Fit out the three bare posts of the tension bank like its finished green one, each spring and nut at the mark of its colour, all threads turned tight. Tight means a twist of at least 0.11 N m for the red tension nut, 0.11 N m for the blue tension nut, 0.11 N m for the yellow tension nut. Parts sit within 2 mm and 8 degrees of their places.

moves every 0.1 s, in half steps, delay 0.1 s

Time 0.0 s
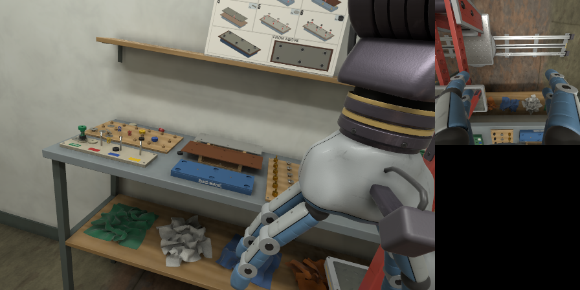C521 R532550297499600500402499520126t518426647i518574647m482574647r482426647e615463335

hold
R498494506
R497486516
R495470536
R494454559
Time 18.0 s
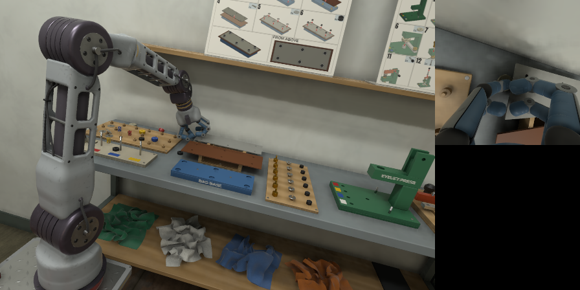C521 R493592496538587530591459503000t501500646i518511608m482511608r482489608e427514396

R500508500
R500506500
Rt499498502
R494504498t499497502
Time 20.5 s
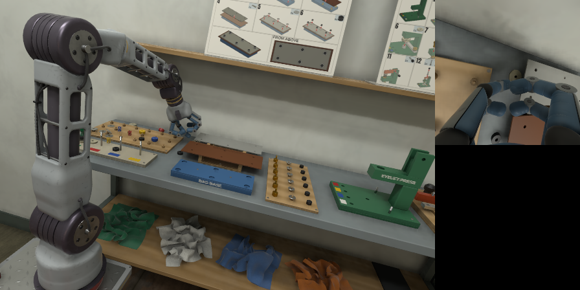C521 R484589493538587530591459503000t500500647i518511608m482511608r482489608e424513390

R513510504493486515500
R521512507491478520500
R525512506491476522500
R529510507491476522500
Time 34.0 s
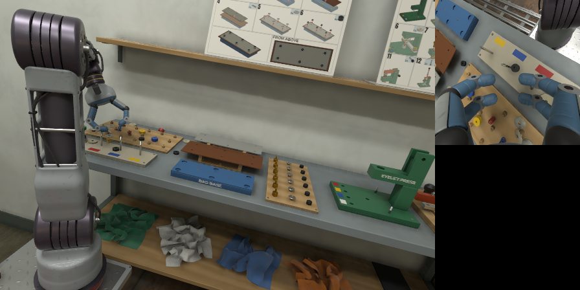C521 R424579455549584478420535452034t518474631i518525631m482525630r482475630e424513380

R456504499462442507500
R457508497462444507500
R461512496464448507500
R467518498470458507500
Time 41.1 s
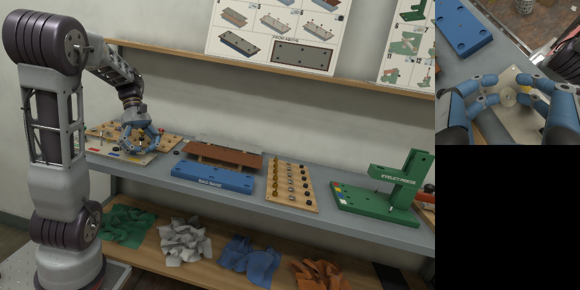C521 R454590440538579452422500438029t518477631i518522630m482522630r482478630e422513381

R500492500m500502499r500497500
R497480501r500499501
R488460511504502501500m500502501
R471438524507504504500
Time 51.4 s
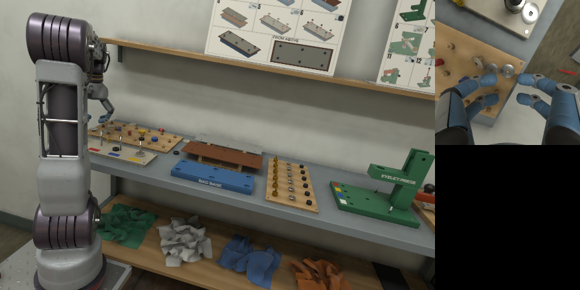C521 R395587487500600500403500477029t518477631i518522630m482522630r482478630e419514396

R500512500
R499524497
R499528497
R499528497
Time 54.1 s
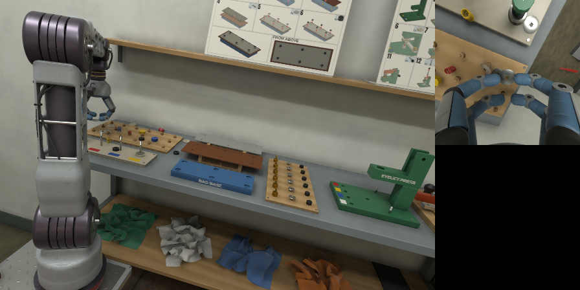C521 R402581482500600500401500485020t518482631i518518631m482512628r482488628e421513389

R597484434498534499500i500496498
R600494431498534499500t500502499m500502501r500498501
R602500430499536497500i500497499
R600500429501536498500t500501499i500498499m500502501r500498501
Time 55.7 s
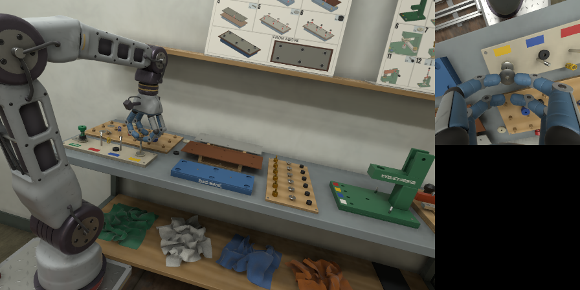C521 R453581448500600500411500545019t518482631i518518631m482512629r482488629e411516363

R500502500i500497499m500503501r500497501
R500504500
R501508498m500502501r500498501
R501510498
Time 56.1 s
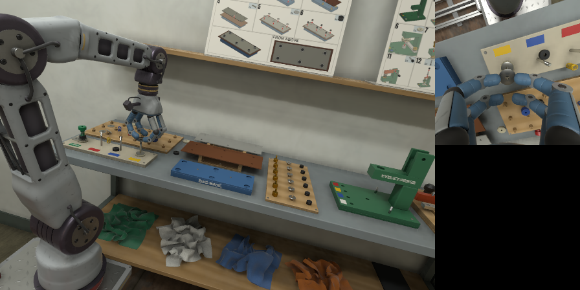C521 R453582448500600500411500545019t518482631i518518631m482515630r482485629e411516363

R500512500
R499514502i500496498m500499500r500501500
R500518500
R500524500t500503499
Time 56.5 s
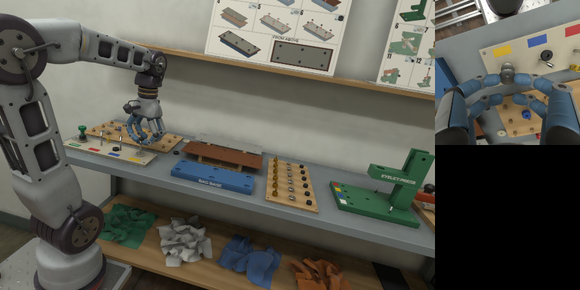C521 R453585448500600500411500545020t518482631i518518631m482515630r482485630e411516363

R500530500
R500534500
R500528500
R500518500
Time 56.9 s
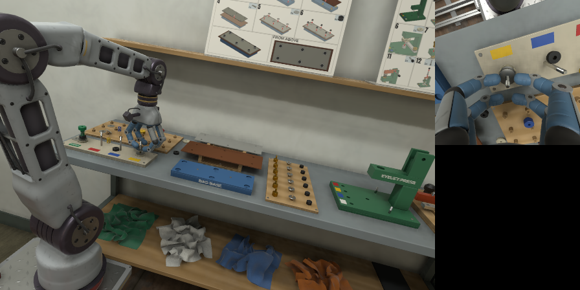C521 R453591448500600500411500545019t518482631i518518631m482514630r482486630e412516364

R500508500
hold
hold
hold
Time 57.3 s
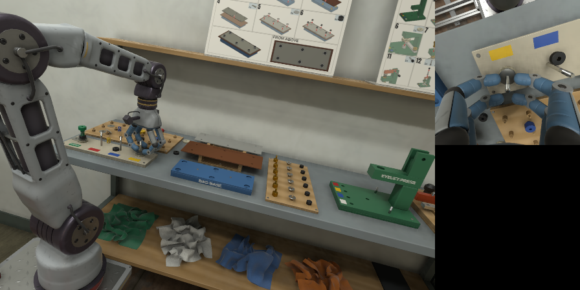C521 R453592448500600500411500545019t518482631i518518631m482514630r482486630e412516364

Rt500501499i500498499
R500498500t500500499i500499500
Rt500499500i500501500m500501500r500499500
R500498500t500499500
R500490500t500498500i500502500m500502500r500498500
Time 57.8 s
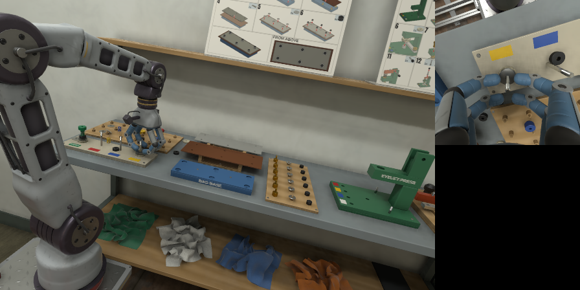C521 R453592448500600500411500545020t518482631i518518631m482515630r482485630e412516364

R500476500t500496500i500505500m500506501r500494501
R498456499t500496500m500507501r500493501
R493444502500504500500i500503500
R473448504500514500500
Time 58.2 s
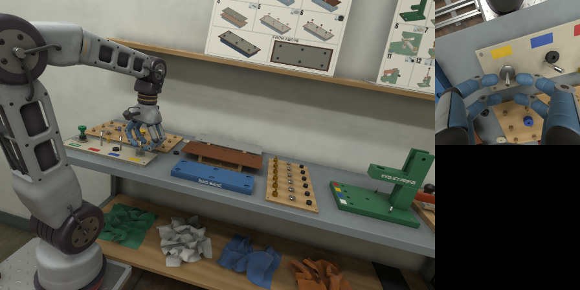C521 R453587448500600500411500545027t518479631i518522631m482519630r482481630e411516363

R452464506500524500500
R429486506498536499500r500499500
R417504509497542501500
R431524507499536502500
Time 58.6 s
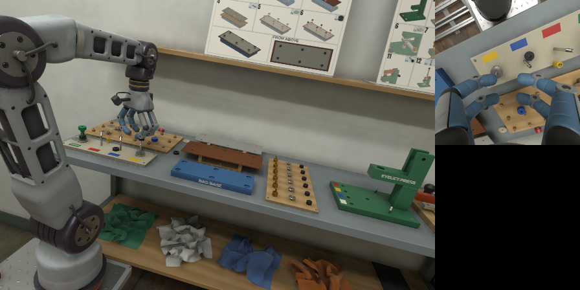C521 R444580448501600500419501558029t518477631i518523631m482522631r482478631e413517359

R453536504501524503500
R476536503501512503500
R491526501
R500514500
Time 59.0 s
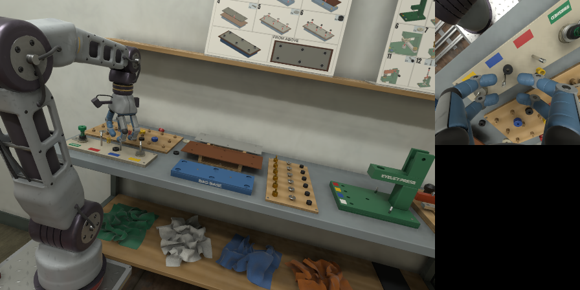C521 R433585450500600500431500572029t518477631i518523631m482522631r482478631e417517357

R502504501500500500500
R502500501
R500500500
hold
R500506500t500502499i500498499m500498499r500502499
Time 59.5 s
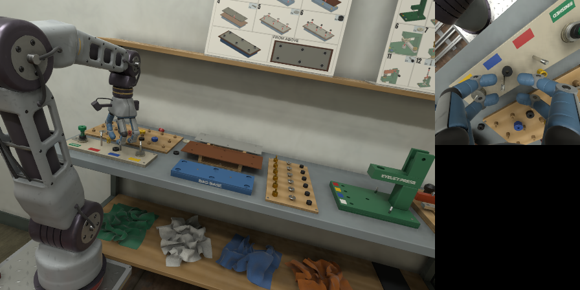C521 R433587450500600500431500573029t518477631i518523631m482522631r482478631e417517357

R500516500t500504498i500494497m500495498r500505498
R500524500t500501499i500498499m500499499r500501499
R500526500t500502499i500496499m500497499r500503499
R500524500t500500501i500501501m500501501r500499501
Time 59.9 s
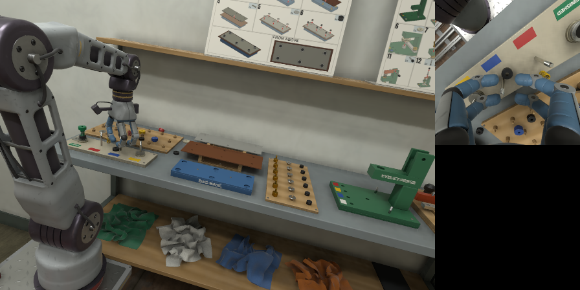C521 R433591450500600500431500573024t518480630i518519629m482519629r482480629e417517357

R500516500t500500501m500501501
R500510500
hold
hold
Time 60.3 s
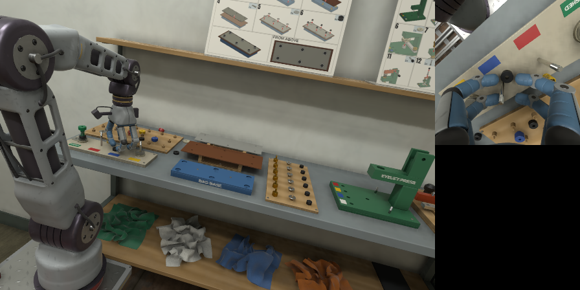C521 R433594450500600500431500573024t518480630i518520630m482520630r482480630e418517358

hold
R500500500t500504500i500497500m500497500r500503500
R500502500t500505500i500495500m500495500r500505500
Rt500505500
Rt500503500i500495500m500495500r500505500
Rt500503500i500496500m500496500r500504500
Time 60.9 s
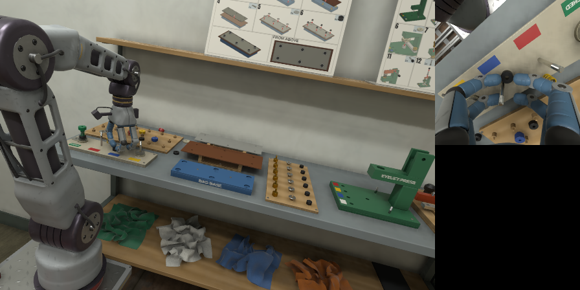C521 R433594450500600500431500573016t518484630i518516630m482516630r482483630e418517358

Rt500499499i500498499m500499499r500501499
R500500500t500501498i500495497m500497498r500503498
R500500500m500497498r500503498
R500498500t500504499i500495498m500495498r500505498
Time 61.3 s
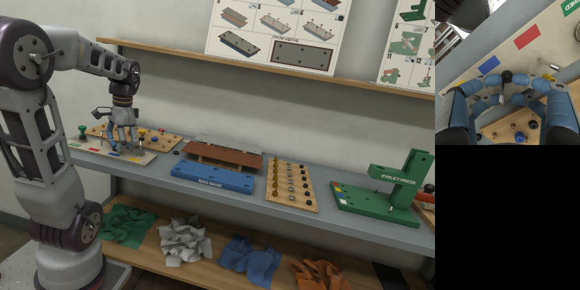C521 R433594450500600500431500573014t518484630i518514630m482513629r482487629e418517358

R500496500i500494498
R500492500t500505498m500497499r500503499
R500486500t500505498i500493498m500497500r500503500
R500478500m500498500r500502500
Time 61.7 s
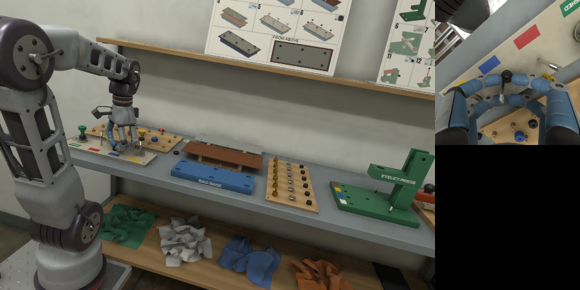C521 R433593450500600500431500573013t518485631i518514630m482509628r482491628e417517358

R500470500i500492497
R500452500
R500438500i500493496
R502442501t500504498i500494497m500501501r500499501
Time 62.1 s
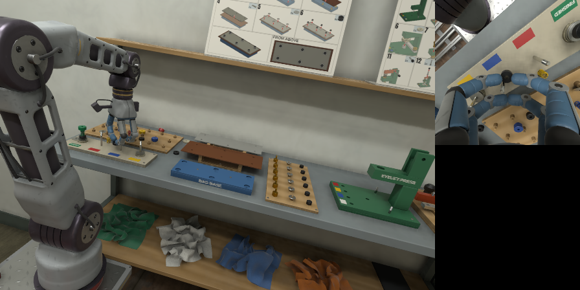C521 R433587450500600500431500573013t518485631i518514631m482507628r482493628e417517357

R509460499500504500500t500503498i500495497m500502501r500498501
R529480495500514500500i500496498
R554494490500526500500m500502501r500498501
R580502486500538500500t500502499m500502501r500498501
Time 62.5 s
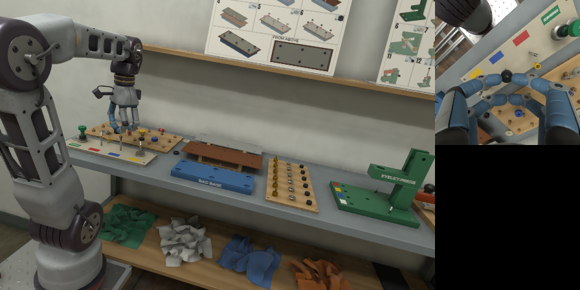C521 R437578449500600500436500577013t518485631i518514631m482509629r482491629e415517357

R592504481498542499500t500503498m500501500
R577510483498534499500r500500499
R550516489499524497500i500495497m500499499r500501499
R523514495501512498500t500504498i500494497m500498499r500502499
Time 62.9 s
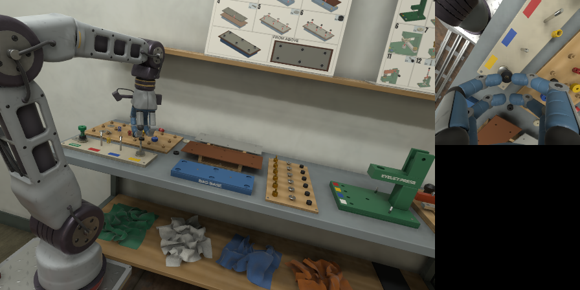C521 R453579446499600500457500590013t518485631i518514631m482510629r482490629e410517362

R509506499t500505497i500493496m500497499r500503499
hold
hold
Rt500504498
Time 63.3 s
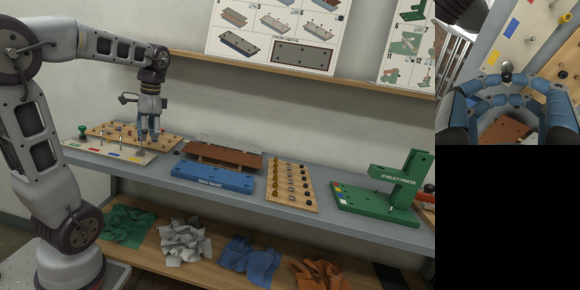C521 R455580445500600500460500592013t518485631i518514631m482508628r482492628e410517363

Ri500494497m500501500r500499500
R500504500
R500508500t500503498i500495498m500502501r500498501
R500512500
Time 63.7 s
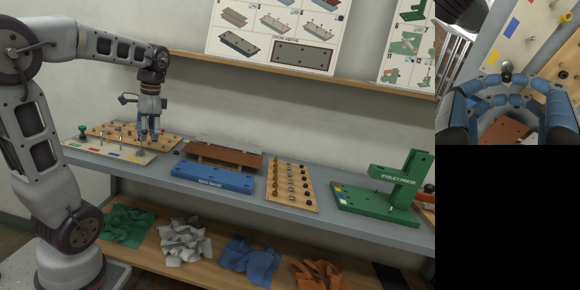C521 R455581445500600500460500592013t518485631i518514631m482508628r482492628e410517363

R500514500
R500514500
R500518500
R500522500
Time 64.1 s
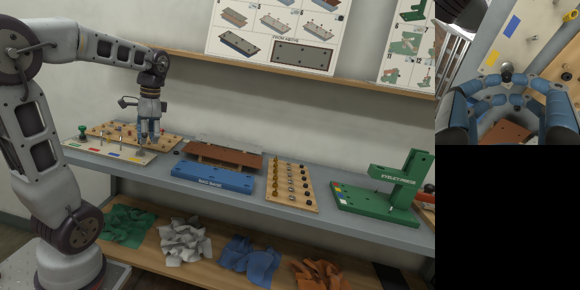C521 R455583445500600500460500592013t518485631i518514631m482509629r482491629e410516363

R500528500
R500528500
R500524500
R500516500
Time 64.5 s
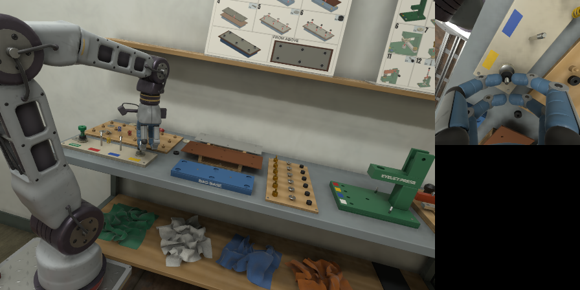C521 R455589445500600500460500592013t518485631i518514631m482509629r482491629e410516363

R500508500
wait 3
Rt500501499i500497498
R500498500t500499500i500499500
Ri500501500
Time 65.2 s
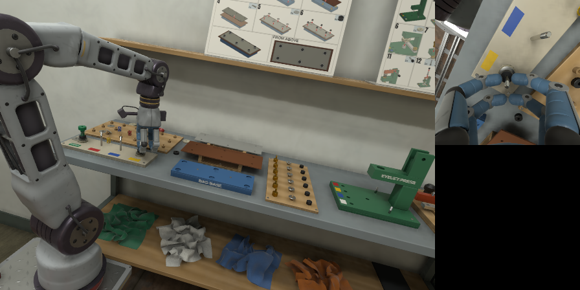C521 R455590445500600500460500592013t518485631i518514631m482509629r482491629e410516363

R500498500t500499500m500501500r500499500
R500488500t500498500i500502500m500502500r500498500
R499476502t500497500i500504500m500506501r500494501
R492460506500496500500t500495500i500506500m500510501r500490501
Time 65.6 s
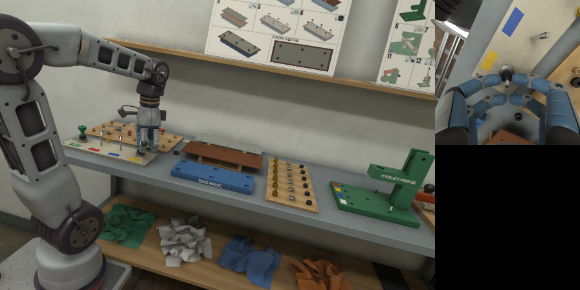C521 R455589445500600500460500592015t518483631i518515631m482510629r482490629e410516363

R480452510500492500500i500505499m500509501r500491501
R457462522500480500500t500498500r500494501
R434480536500470500500
R413496548500460500500
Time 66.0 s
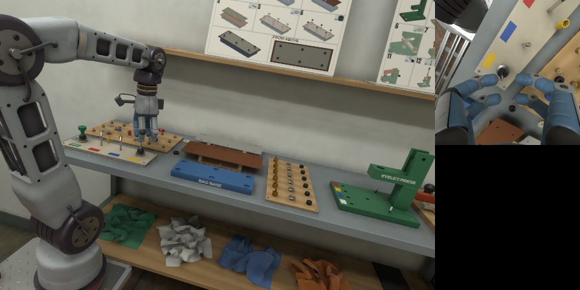C521 R451581448500600500454500589025t518479631i518520631m482519630r482481630e411516362

R403504553500456500500
R401518552499456502500
R409528547499458502500
R432532535501468503500
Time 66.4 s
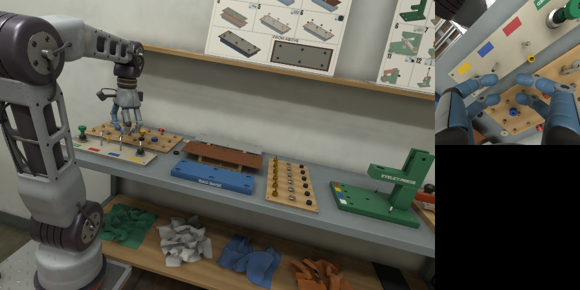C521 R432582458501600500431501572026t518479631i518521630m482520630r482480631e420515364

R457526524501480503500
R479516512
hold
hold
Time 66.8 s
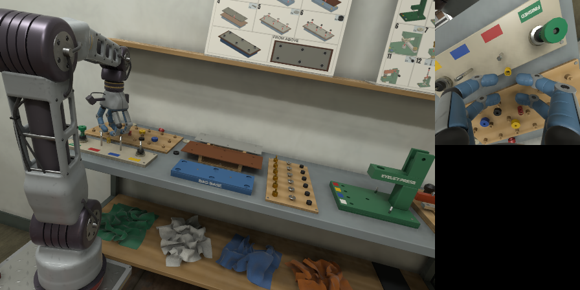C521 R422587463501600500420501560026t518479631i518521630m482520630r482480631e422515369

hold
R500510500t500502500r500501500
R500522500500498500500t500504499i500496499m500496499r500504499
R500528500t500502499i500499500m500499500r500501500
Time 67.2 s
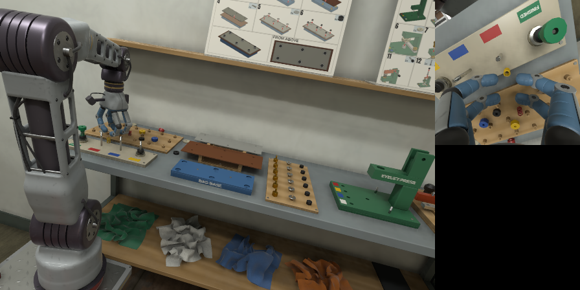C521 R422587463500600500420500560025t518479631i518521630m482520630r482480631e422515369

R500526500i500498500m500499500r500501500
R500520500m500500501
R500514500t500500501
hold
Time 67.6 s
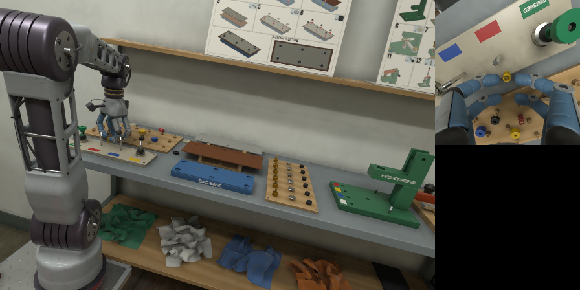C521 R422593463500600500420500559021t518481630i518519630m482519630r482482630e422514370

hold
hold
R500502500t500504500i500497501m500496500r500503501
Rt500505500i500495501m500495500r500505501
Rt500505500i500495500m500495500r500505500
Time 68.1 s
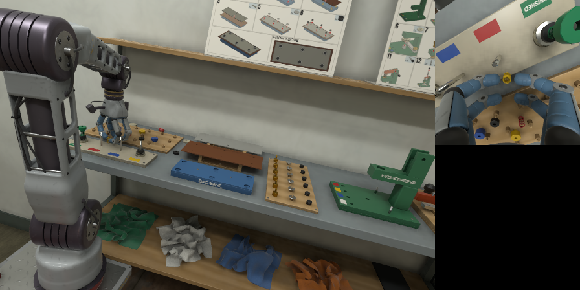C521 R422593463500600500419500559018t518483631i518517631m482517631r482483631e422514370

Rt500504500i500494500m500495500r500506500
Rt500503500m500496500
Rt500499499i500499499m500499499r500501499
Rt500501498i500496497m500497498r500503498
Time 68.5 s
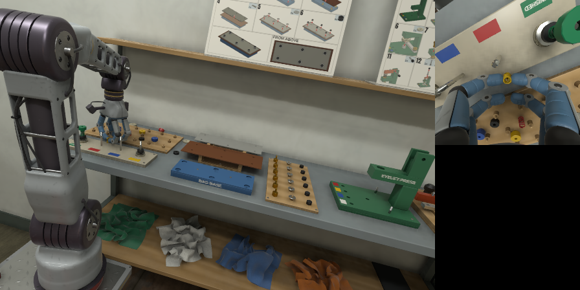C521 R422594463500600500420500559010t518487631i518513631m482512631r482488631e422514370

R500498500t500502497i500495496m500496497r500504497
R500494500t500504498i500494497m500495498r500505498
R500486500
R500476500500502500500
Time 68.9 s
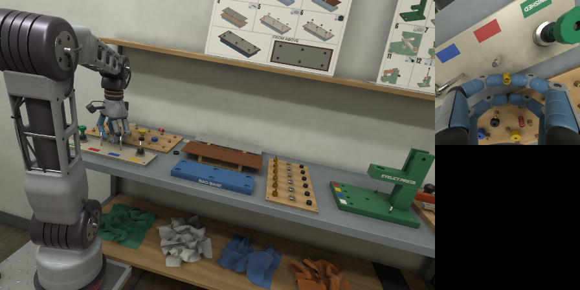C521 R422593463500600500420500559009t518487630i518512630m482508628r482492629e422514370

R505464497500504500500
R526450485500512500500
R551442472500522500500
R581454457500536500500
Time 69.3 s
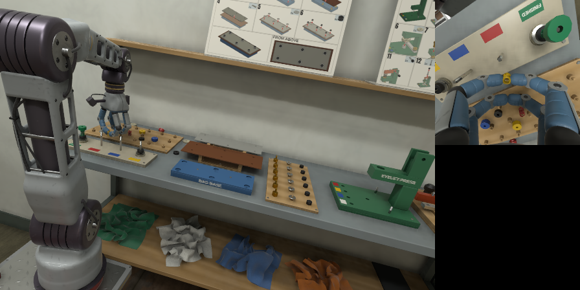C521 R425584461500600500423500564008t518487630i518512630m482507628r482493629e421515366

R601478446498546499500
R609492441498550499500
R604500443498548499500
R582504455499538497500
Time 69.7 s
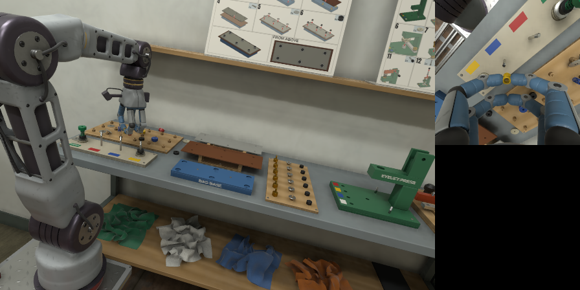C521 R442580452499600500443499582008t518487630i518512630m482507628r482493629e415516362

R553506471499526497500
R528504486
hold
hold
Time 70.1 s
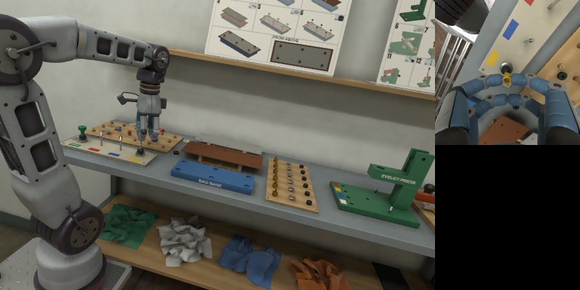C521 R455580445499600500460500592008t518487630i518512630m482507628r482493629e410516363

hold
R500502500
R500506500
R500510500
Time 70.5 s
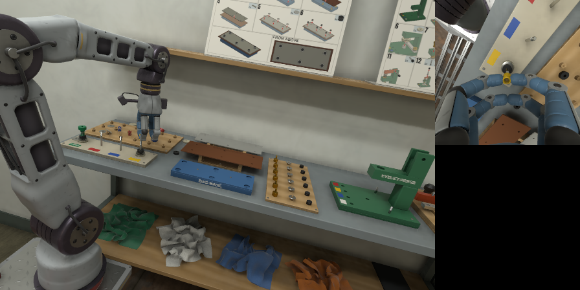C521 R455581445500600500460500592008t518487630i518512630m482507628r482493629e410516363

R500512500
R500514500
R500516500
R500524500
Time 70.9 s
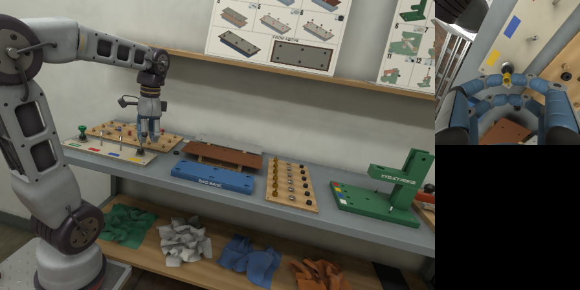C521 R455583445500600500460500592008t518487630i518512630m482507628r482493629e410516363

R500530500
R500526500
R500514500
hold
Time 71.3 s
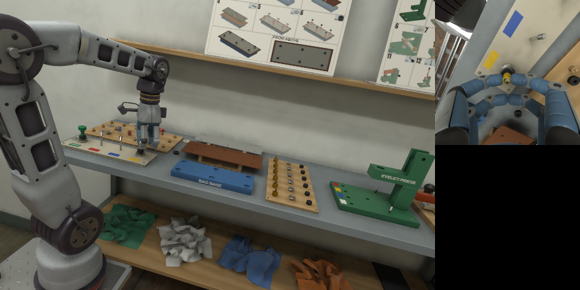C521 R455588445500600500460500592008t518487630i518512630m482507628r482493629e410516363

hold
hold
Rt500502500i500497500
R500498500t500499500i500499500m500499500r500501500
Ri500501500m500501500r500499500
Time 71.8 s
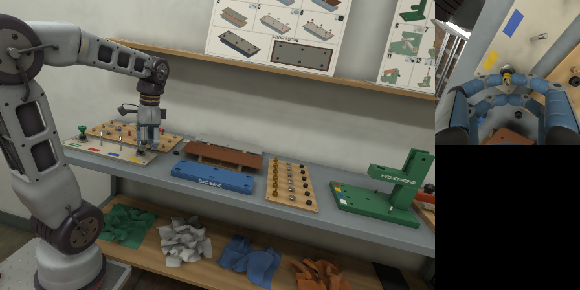C521 R455588445500600500460500592009t518487631i518512631m482507628r482493629e410516363

R500496500
R500488500t500499499i500501499m500502500r500498500
R501478503501496498500i500501500m500502500r500498500
R506478508500482494500t500494501i500505499m500506500r500494500
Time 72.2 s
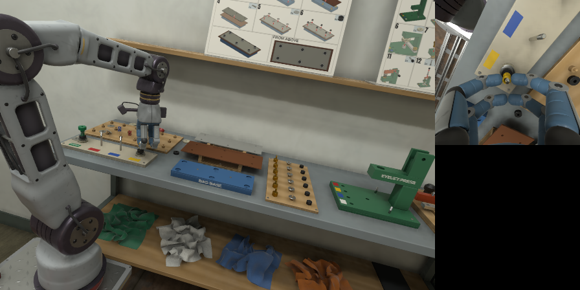C521 R455586445500600500459500591012t518485630i518513630m482509629r482491629e410516363

R510486516497466489500t500495500i500505500m500508501r500491501
R515494524494444486500t500497500m500508501
R521498532492426480500m500506502
R526500538488418477500t500501500r500497501
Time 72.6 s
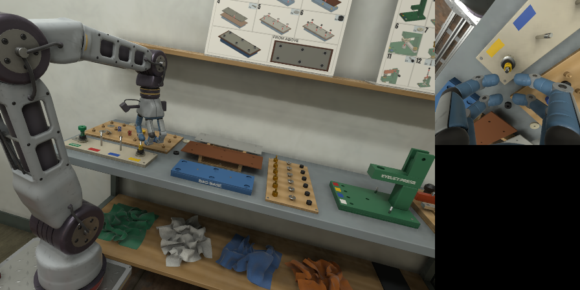C521 R458584449508600499435507576021t518481630i518518630m482516629r482484630e412516364

R525502540485416476500
R526502542480418477500
R528502545476418478500
R530502550471418478500
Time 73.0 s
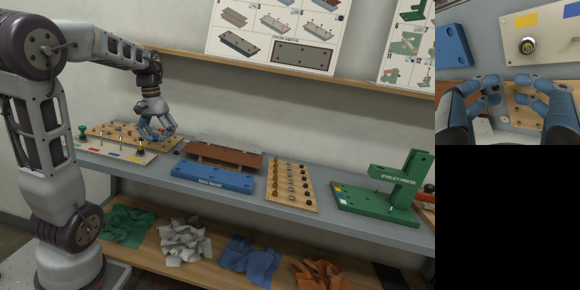C521 R464584458528596496406529519020t518482630i518518630m482518630r482482630e418514371

R534502551469420479500
R535500553467422479500
R536502558464424480500
R539502561460424481500
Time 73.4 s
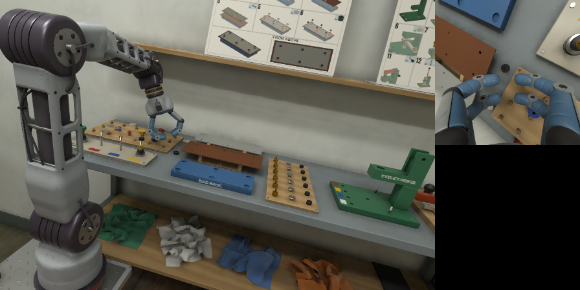C521 R471584468543590494414539466020t518482630i518518630m482518631r482482630e421513379

R541502563456426480500
R542502566452428480500
R543504568449430482500
R543504568449434482500
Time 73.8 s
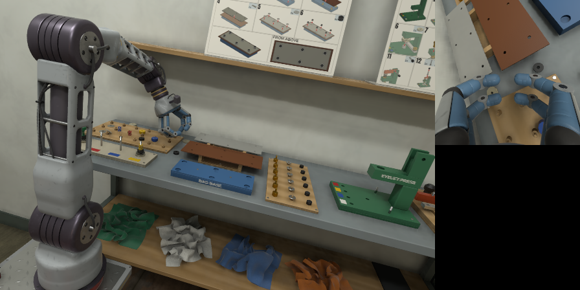C521 R479584481558581492449528419020t518482630i518518630m482518631r482482630e424514393

R541504563451440482500
R531510548460456487500
R521514532473472491500
R510510516489486496500
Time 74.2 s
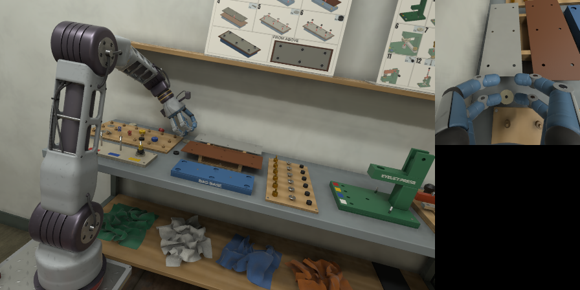C521 R487586493569572491486501401020t518482630i518518630m482518631r482482630e427516409

hold
hold
hold
R499506497t500497500i500504500m500503500r500496500
R497512497t500493500i500507500m500507500r500493500
